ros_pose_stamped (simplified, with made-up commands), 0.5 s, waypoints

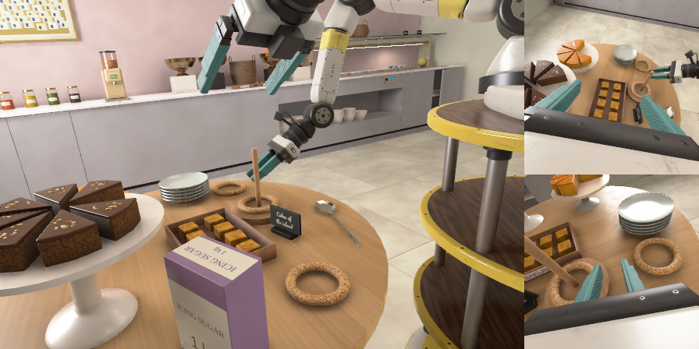R 727 -103 720, 68 44 -58, 54 -84 0, 36. L 616 250 998, 63 -45 -63, -65 -75 -12, 110. Camera 442 743 1021, 28 -91 -32, -96 -27 -7
right_pose: {position: {x: 0.7271, y: -0.1028, z: 0.7196}, orientation: {x: -0.853, y: -0.253, z: -0.438, w: 0.127}}
right_gripper: {position: 0.0355}
left_pose: {position: {x: 0.6162, y: 0.2501, z: 0.9984}, orientation: {x: 0.836, y: -0.342, z: 0.418, w: 0.099}}
left_gripper: {position: 0.1100}

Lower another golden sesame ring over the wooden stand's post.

right_pose: {position: {x: 0.7706, y: -0.2475, z: 0.7030}, orientation: {x: -0.872, y: -0.160, z: -0.456, w: 0.084}}
left_pose: {position: {x: 0.6163, y: 0.2498, z: 0.9983}, orientation: {x: 0.836, y: -0.342, z: 0.419, w: 0.099}}
